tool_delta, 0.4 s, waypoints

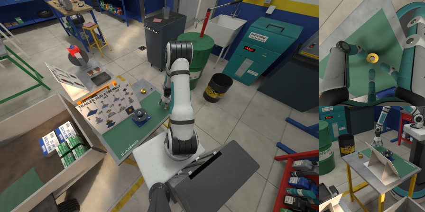R 66 866 579, 0 100 0, -69 0 -72, 44, tips 0 -30 133, 112 -36 130, 18 24 133, -17 24 133, -106 -34 135. Base. Camera 894, 0 84 55, 100 0 0

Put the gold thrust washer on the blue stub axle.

R501503519500500500501t500500500i502500498m500500500r500500500l496498496
